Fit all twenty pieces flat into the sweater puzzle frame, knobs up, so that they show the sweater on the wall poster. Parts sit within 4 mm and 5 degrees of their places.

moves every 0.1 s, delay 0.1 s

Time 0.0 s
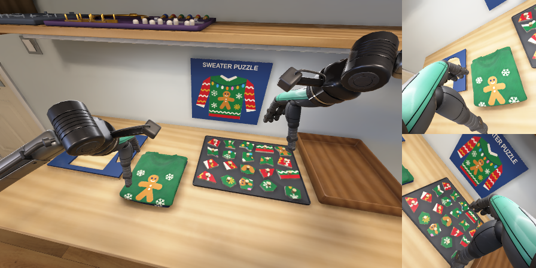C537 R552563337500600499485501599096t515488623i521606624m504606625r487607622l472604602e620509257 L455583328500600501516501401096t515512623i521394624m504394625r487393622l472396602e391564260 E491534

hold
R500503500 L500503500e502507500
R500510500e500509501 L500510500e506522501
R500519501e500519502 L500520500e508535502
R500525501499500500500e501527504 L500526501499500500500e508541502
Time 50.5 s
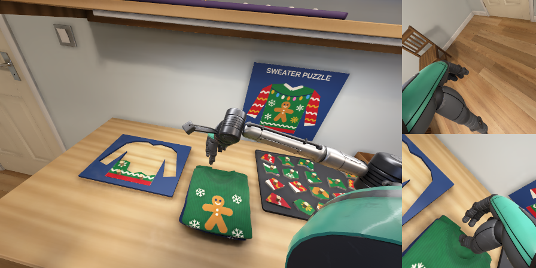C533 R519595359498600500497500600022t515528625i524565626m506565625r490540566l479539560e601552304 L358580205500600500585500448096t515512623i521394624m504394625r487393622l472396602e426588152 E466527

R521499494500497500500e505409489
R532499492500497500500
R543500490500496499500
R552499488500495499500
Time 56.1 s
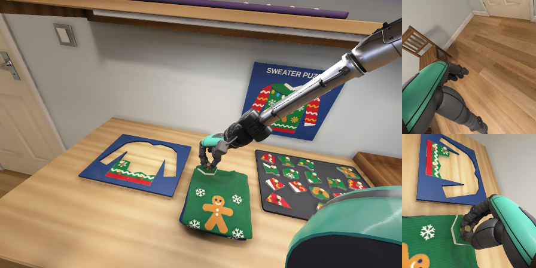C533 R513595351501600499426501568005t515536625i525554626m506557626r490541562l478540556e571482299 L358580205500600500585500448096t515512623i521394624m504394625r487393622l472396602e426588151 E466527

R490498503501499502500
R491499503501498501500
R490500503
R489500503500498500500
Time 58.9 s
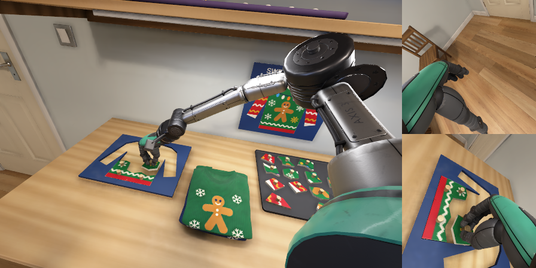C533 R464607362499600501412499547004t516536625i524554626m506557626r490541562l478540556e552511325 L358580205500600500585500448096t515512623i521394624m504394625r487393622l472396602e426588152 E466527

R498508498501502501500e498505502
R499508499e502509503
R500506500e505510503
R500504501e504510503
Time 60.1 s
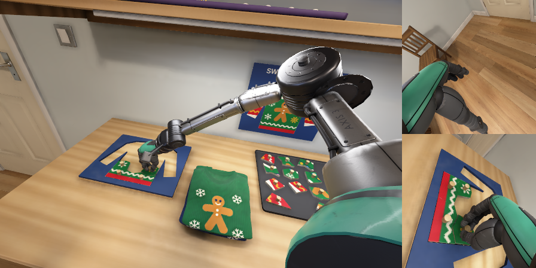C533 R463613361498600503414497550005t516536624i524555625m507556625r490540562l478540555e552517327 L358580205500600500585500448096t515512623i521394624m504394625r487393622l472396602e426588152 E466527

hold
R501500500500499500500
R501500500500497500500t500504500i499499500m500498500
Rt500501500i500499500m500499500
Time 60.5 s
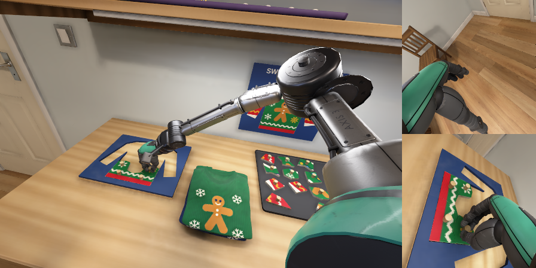C533 R463614360498600503413497550004t516536624i524555625m507556625r490540562l478540555e552517327 L358580205500600500585500448096t515512623i521394624m504394625r487393622l472396602e426588152 E466527

Rt500499500i500501500m500501500
Rt500498499
Rt500498499i500502499m500502499
R500500500t500497500i500503500m500503500
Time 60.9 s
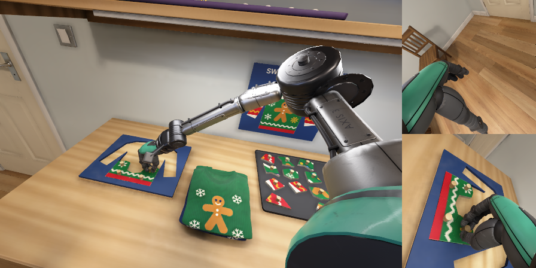C533 R463614360498600503412497548007t516535624i524556626m507557625r490540562l478540555e551517327 L358580205500600500585500448096t515512623i521394624m504394625r487393622l472396602e426588152 E466527

Rt500494500i500508500m500506500r500500501l500500501
Rt500494500i500508500m500506500r500500502l500500502
Rt499494500m500505500l501499503
Rr500500502
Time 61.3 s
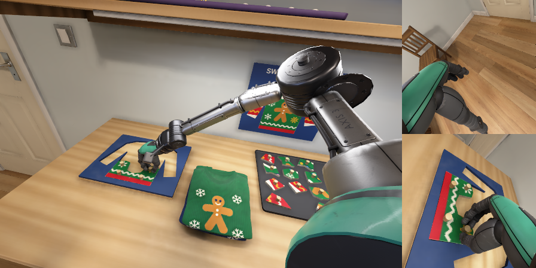C533 R463614360498600503412497548018t516530624i524562625m507563625r490540562l478540556e551517327 L358580205500600500585500448096t515512623i521394624m504394625r487393622l472396602e426588152 E466527

R500498500r500500502
R501488500l500500501
R503477499t500501500r500500502l500500501
R514468498500503500500
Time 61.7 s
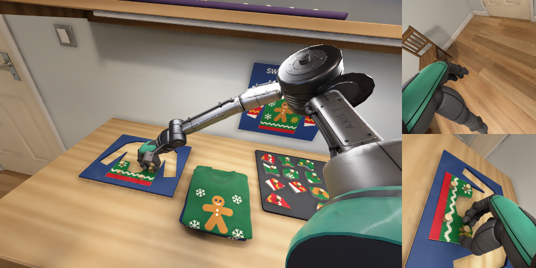C533 R463612360498600503412497548023t515527624i524565625m507565625r491540565l479539559e552515326 L358580205500600500585500448096t515512623i521394624m504394625r487393622l472396602e427588151 E466527

R529465497500505500500i499500500
R547470496499508500500
R560479495499511500500
R566488494499512500500
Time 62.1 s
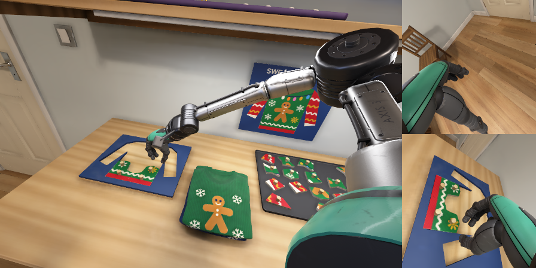C533 R475598360498600503416496554022t515528624i524565625m507565625r491540566l479539559e567509321 L358580205500600500585500448096t515512623i521394624m504394625r487393622l472396602e427588152 E466527

R565494494499512500500
R549498495499509499500
R531500496499506499500
R523501498499504499500
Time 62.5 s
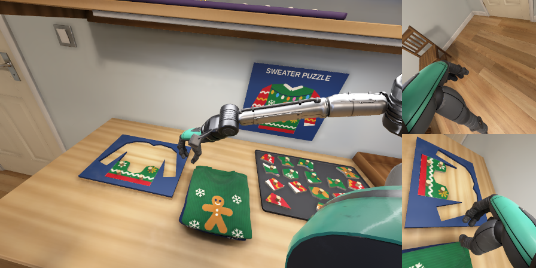C533 R498595358497600503425496567022t515528624i523565625m507565625r491540566l479539559e594518310 L358580205500600500585500448096t515512623i521394624m504394625r487393622l472396602e426588152 E466527

R523501499499504499500
R522500497499504499500
R523500496499504499500
R537501496499506499500
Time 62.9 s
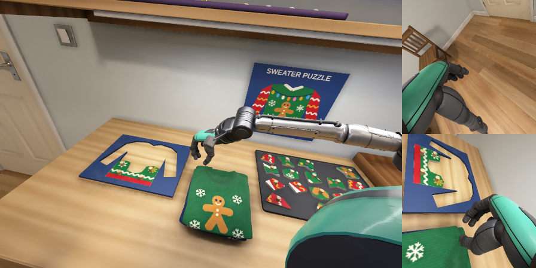C533 R510594357498600502431497572022t515528624i523565625m507565625r491540566l479539559e605539302 L358580205500600500585500448096t515512623i521394624m504394625r487393622l472396602e427588152 E466527

R554502496499510499500
R564502495499512499500
R569501495499513498500
R571501494499513498500
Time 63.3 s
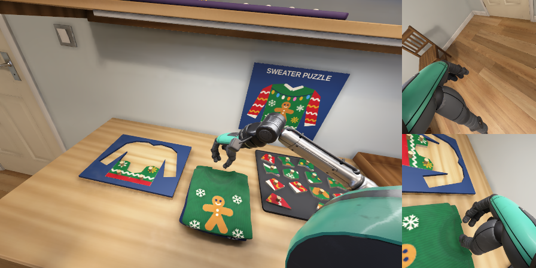C533 R529594354497600502440497580022t515528624i523565625m507565625r491540566l479539559e608569282 L358580205500600500585500448096t515512623i521394624m504394625r487393622l472396602e426588152 E466527

R570501494499513499500
R570501494499513499500
R570501494499513498500
R570501494499513498500
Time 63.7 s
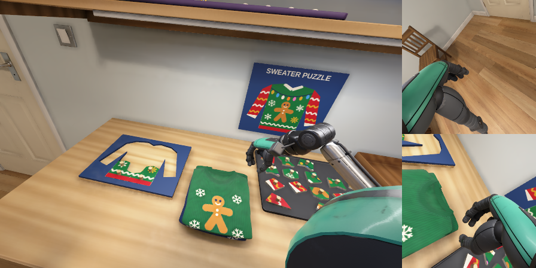C533 R554595352497600502453497588022t515528624i523565625m507565625r491540566l479539559e607578261 L358580205500600500585500448096t515512623i521394624m504394625r487393622l472396602e426588152 E466527

R570501494499513498500e500500475
R570502494499513499500
R570503494499513499500
R567506495499512499500
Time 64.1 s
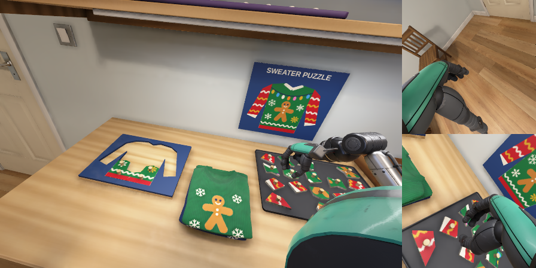C533 R587595349499600501473499596022t515528624i523565625m507565625r491540566l479539559e606579249 L358580205500600500585500448096t515512623i521394624m504394625r487393622l472396602e426588152 E466527

R563510495499512499500
R553515495500510499500
R541520496500508499500
R526521498500505499500
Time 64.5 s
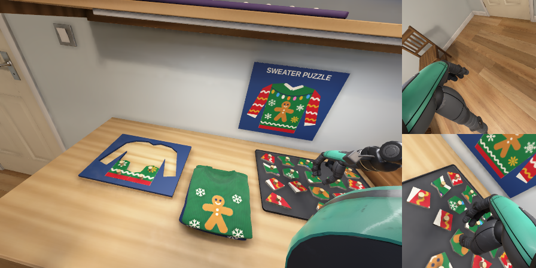C533 R613599347499600500489500599022t515528624i523565625m507565625r491540566l479539559e605580245 L358579205500600500585501448096t515512623i521394624m504394625r487393622l472396602e426588152 E466527

R512519499
R504513500500501499500
hold
hold
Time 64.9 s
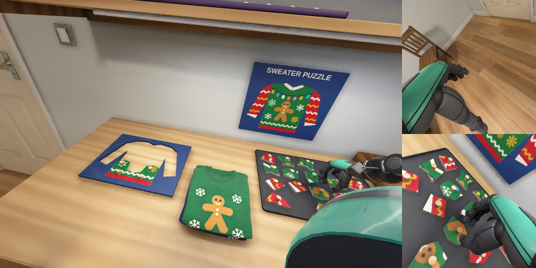C533 R620607346499600500493500600022t515528624i523565625m507565625r491540566l479539559e604581244 L358580205500600500585500448096t515512623i521394624m504394625r487393622l472396602e426588152 E466527

hold
R498506501
R497513502
R498514502
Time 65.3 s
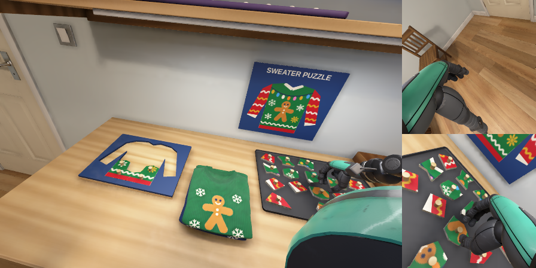C533 R620608347500600500494500600022t515528624i523565625m507565625r491540566l479539559e604581244 L358580205500600500585500448096t515512623i521394624m504394625r487393622l472396602e426588152 E466527

R499512501t500502500i500498500m500497500
R500509500t500501500i500499500m500499500
R500506500t500503500m500499500r499500498l500500498
Rt500503500i500497500m500496500r499500500l500500501
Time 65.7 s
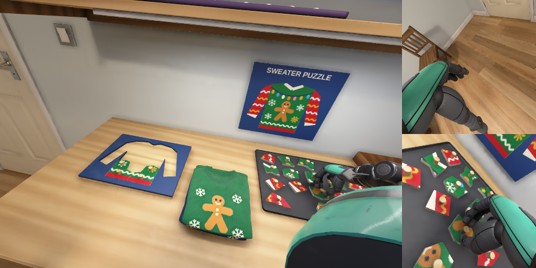C533 R619613347500600500494500600020t515529624i523564625m507564625r491540566l479539559e603583244 L358580205500600500585500448096t515512623i521394624m504394625r487393622l472396602e426588152 E466527

Rt500503500i500496500m500495500l500500501
Rt500503500i500496500m500495500r500500501l500500501
Rt500503500i500496500m500495500
Rt500503500i500496500m500495500
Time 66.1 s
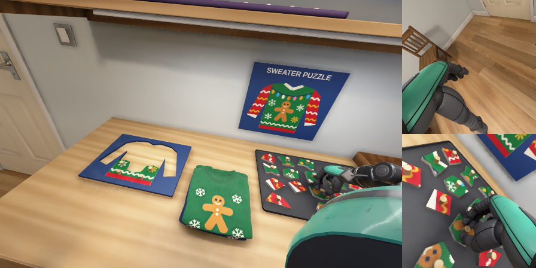C533 R620614347500600500494500600013t515532624i523560625m507559625r490540566l478539560e602583244 L358580205500600500585500448096t515512623i521394624m504394625r487393622l472396602e426588152 E466527

Rt500503500i500496500m500495500
Rt499499500i500495500m500500499
Ri500495500
Ri500495500
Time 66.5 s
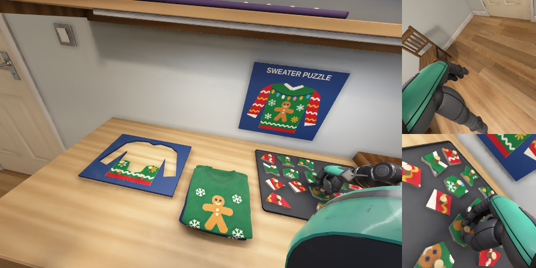C533 R620614347500600500494500600008t515533624i523556625m507556626r490540566l478539560e602583244 L358580205500600500585500448096t515512623i521394624m504394625r487393622l472396602e426588152 E466527

Rt500504499i500500499m499498499
Rt501505499i500500499m499497500r500500498l501500498
R500498500r500500497
R500488500l501500497
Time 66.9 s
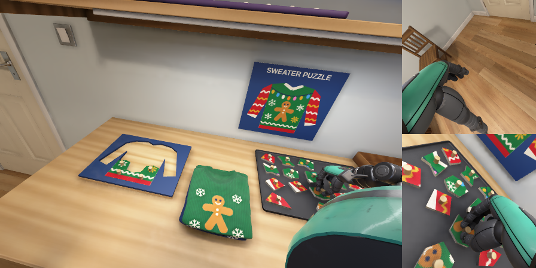C533 R620614347500600500494500600006t515534624i524553625m506557625r490540566l479539559e602583244 L358580205500600500585500448096t515512623i521394624m504394625r487393622l472396602e426588152 E466527

R498475500t499502500m500497499r500501497l500501498
R487466501
R472463503
R455469505500499499500t499504499e506493506
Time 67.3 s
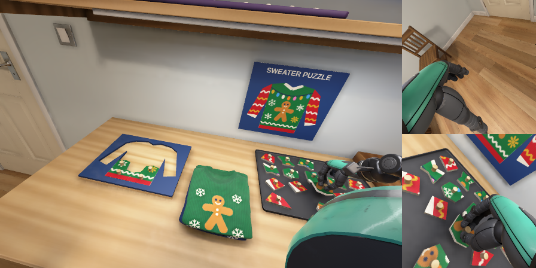C533 R617605347500600500494500600006t515534624i524554625m506556625r490541562l479540556e604581245 L358579205500600500585500448096t515512623i521394624m504394625r487393622l472396602e426588152 E466527

R442479506499498500500
R435487506
R433493506500498500500
R432496507
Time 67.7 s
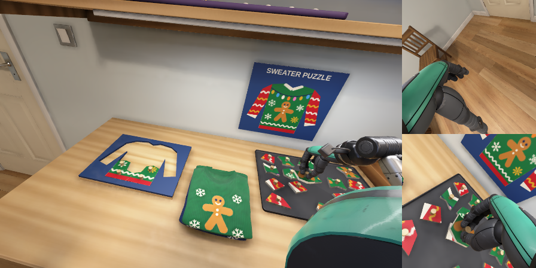C533 R594595349500600500492500600006t515534624i524554625m506556625r490541562l479540556e606580249 L358580205500600500585500448096t515512623i521394624m504394625r487393622l472396602e426588152 E466527

R432498507500498501500
R433499507e505492533
R433499507500498501500
R432499506
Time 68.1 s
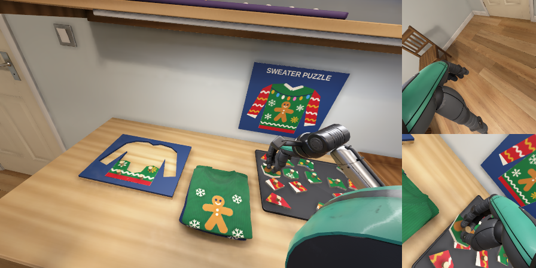C533 R565595352501600500490500599006t515534624i524554625m506556625r490541562l479540556e607578260 L358580205500600500585500448096t515512623i521394624m504394625r487393622l472396602e426588152 E466527

R431499506500498501500
R432499506500498501500
R435499506500498501500e493457562
R450499505
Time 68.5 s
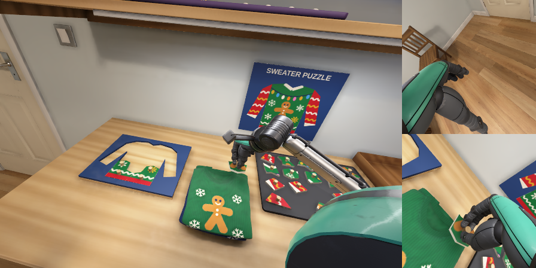C533 R536595355501600499487501599006t515534624i524554625m506556625r490541562l479540556e607569283 L358580205500600500585500448096t515512623i521394624m504394625r487393622l472396602e426588152 E466527

R466498503500499501500
R475499502e487483524
R476499503e482513516
R474499503e475531513
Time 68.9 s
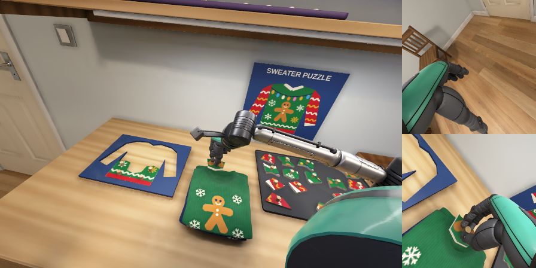C533 R520595356501600499486501599006t515534624i524554625m506556625r490541562l479540556e603554301 L358580205500600500585500448096t515512623i521394624m504394625r487393622l472396602e426588152 E466527

R464500504500499501500e463539517
R448500505500498501500e446538524
R435499505500498500500e433533526
R430498505501498500500e429523523
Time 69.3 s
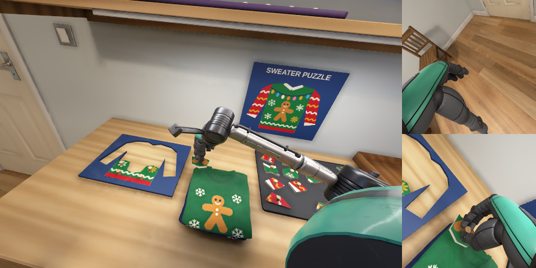C533 R504595358500600499485501599006t515534624i524554625m506556625r490541562l479540556e586568308 L358580205500600500585500448096t515512623i521394624m504394625r487393622l472396602e426588152 E466527

R431500505501498500500
R433501505
R434504505500498501500
R437509505
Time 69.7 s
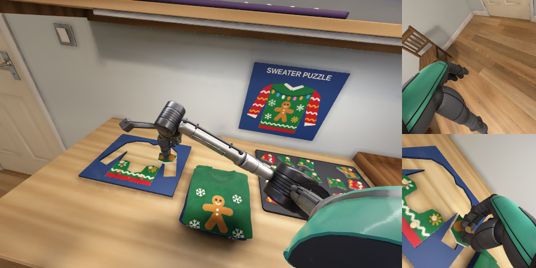C533 R475595361501600499483501599006t515534624i524554625m506556625r490541562l479540556e557576317 L358580205500600500585500448096t515512623i521394624m504394625r487393622l472396602e426588151 E466527

R446514505501499501500
R458518504
R473521503
R487521502500500501500
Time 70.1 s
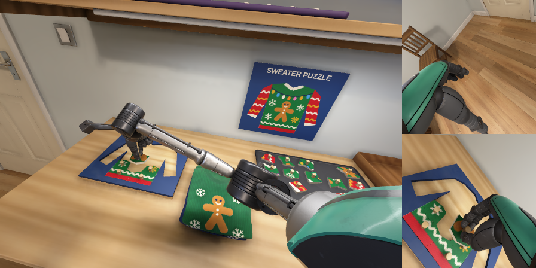C533 R452600363501600499481501598006t515534624i524554625m506556625r490541562l479540556e535575317 L358580205500600500585500448096t515512623i521394624m504394625r487393622l472396602e427588152 E466527

R497516501
hold
R501502500
hold
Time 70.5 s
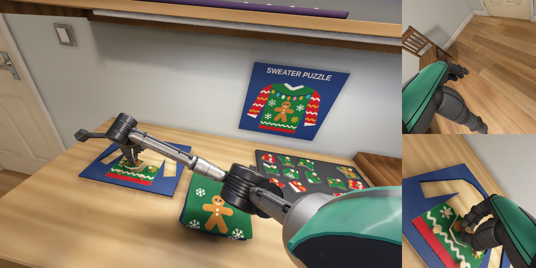C533 R448606363501600499481501598006t515534624i524554625m506556625r490541562l479540556e532576315 L358580205500600500585500448096t515512623i521394624m504394625r487393622l472396602e426588151 E466527

hold
R501501503502502500500
R502502504503504499500
R502504503503505499500
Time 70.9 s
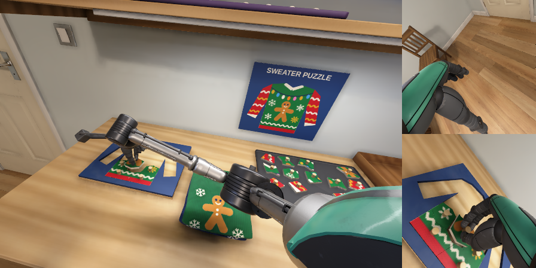C533 R448607364501600501483499598006t515534624i524554625m506556625r490541562l479540556e533577315 L358580205500600500585500448096t515512623i521394624m504394625r487393622l472396602e426588152 E466527

R501506502502504499500
R501508501
R500507500
R500506500
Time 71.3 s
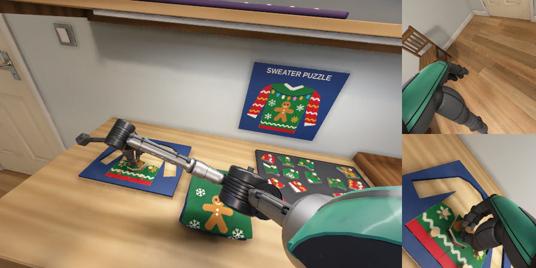C533 R449610365502600503487497599006t515534624i524554625m506556625r490541562l479540556e532577314 L358580205500600500585500448096t515512623i521394624m504394625r487393622l472396602e426588152 E466527

R500504500
R500504500
R500504500
R500504500
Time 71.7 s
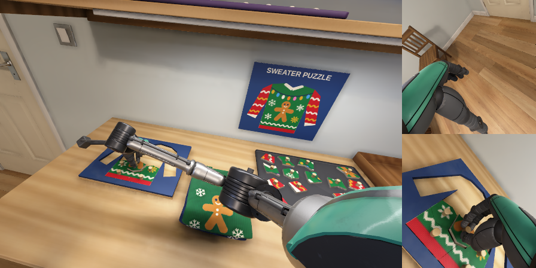C533 R449612365502600503487497599006t515534624i524554625m506556625r490541562l479540556e532578314 L358580205500600500585500448096t515512623i521394624m504394625r487393622l472396602e426588152 E466527

R501504499
R500503498
R500502498
hold
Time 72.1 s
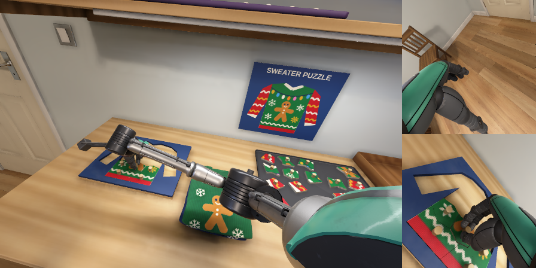C533 R449613364502600503487497599006t515534624i524554625m506556625r490541562l479540556e532579313 L358580205500600500585500448096t515512623i521394624m504394625r487393622l472396602e426588152 E466527

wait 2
R500500500t500501500m500498499
Rt499500500m500499500
Rt500499500i500501500m500501500
Rt500498500i500502500m500502500
Rt500497500i500503500m500503500
Rt500496500i500504500m500503500
Rt500492500i500509500m500508500r500500502l500500501
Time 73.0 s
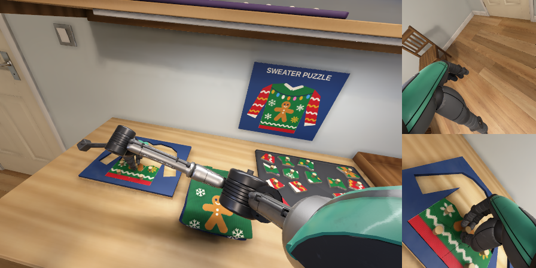C533 R449613364502600503487497599009t515533624i524555625m506558626r490541562l479540556e532579313 L358580205500600500585500448096t515512623i521394624m504394625r487393622l472396602e426588152 E466527

Rt500492500l500500502
Rt501493500i500506501m500505500l500499503
Rt501495500r500500502
R500494500
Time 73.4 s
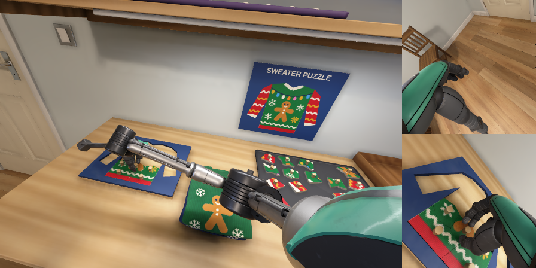C533 R449613364502600503487497599024t515526624i524564625m506565626r490541564l478540558e532579313 L358580205500600500585500448096t515512623i521394624m504394625r487393622l472396602e426588152 E466527

R501483500
R509471501t500502501r500499501
R522465503500501500500t500505501
R538467506500502500500t500505500
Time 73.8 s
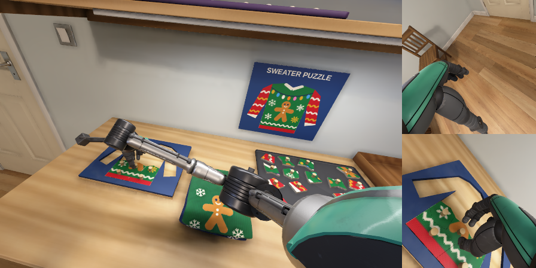C533 R450607364502600503487497599027t515523624i524565626m506566626r490541565l478539559e533577314 L358580205500600500585500448096t515512623i521394624m504394625r487393622l472396602e426588152 E466527

R554475509499503500500
R564484511499504500500
R568491511499505500500
R568495511499504500500e559494495
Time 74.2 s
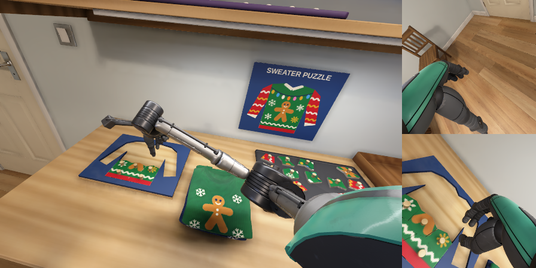C533 R467596367502600503490497599022t516528624i524565626m506566626r490540566l478539559e549577317 L358580205500600500585500448096t515512623i521394624m504394625r487393622l472396602e426588152 E466527

R568498511499504500500e560490492
R569500511499504500500e560486487
R569501511499504500500e558482484
R569500511500505500500e557474481
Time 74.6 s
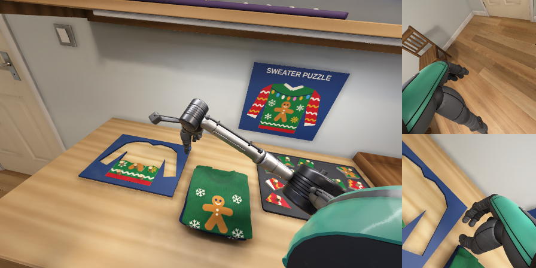C533 R500595372501600502497498600022t516528624i524565626m506566626r490540566l478539559e574573313 L358580205500600500585500448096t515512623i521394624m504394625r487393622l472396602e426588152 E466527

R569501511499505500500
R560499510499504500500
R546499507e534457485
R535500505500502500500e524465487
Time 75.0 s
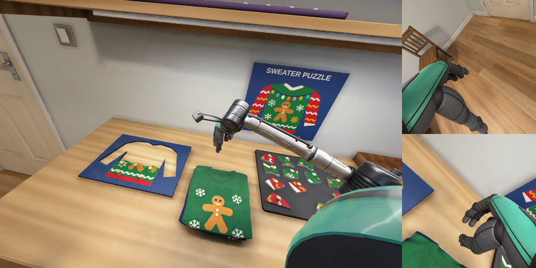C533 R528595376500600502504498600022t516528624i524565626m506566626r490540566l478539559e597560304 L358580205500600500585500448096t515512623i521394624m504394625r487393622l472396602e426588152 E466527

R530499505500502500500e515492485
R536500505499503499500e508523480
R553501508499504499500
R566501510500504500500
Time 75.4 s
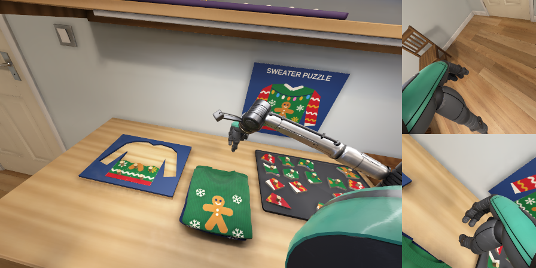C533 R542594378500600501506499600022t516528624i524565626m506566626r490540566l478539559e605556297 L358580205500600500585500448096t515512623i521394624m504394625r487393622l472396602e427588152 E466527

R571501510500504500500
R570502510499505499500
R568503510499505499500
R566505510500504499500e503505488
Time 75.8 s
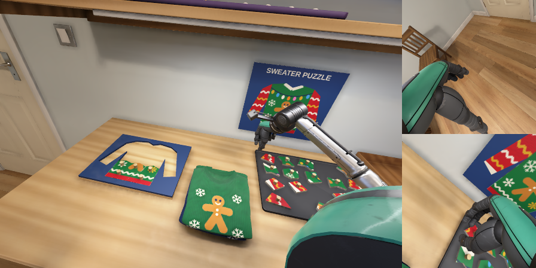C533 R570595383500600501512499599022t516528624i524565626m506566626r490540566l478539559e607568285 L358580205500600500585501448096t515512623i521394624m504394625r487393622l472396602e426588152 E466527

R563509510500504500500e503502492
R557514509500504500500e501502495
R545518507500503499500
R531521505500502499500
